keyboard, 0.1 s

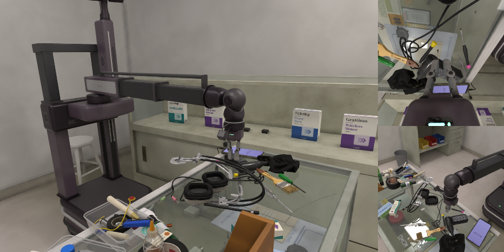R 141 330 810, 0 100 0, -87 0 49, 8. Camera 396, -1 26 97, 100 3 0

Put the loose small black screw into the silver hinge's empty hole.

-
